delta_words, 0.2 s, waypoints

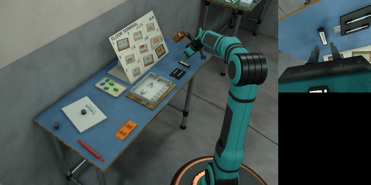R 293 959 1336, -32 90 31, -69 0 -73, 36. Camera 1010, 0 69 73, 100 0 0

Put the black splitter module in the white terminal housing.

R left 1 down 22
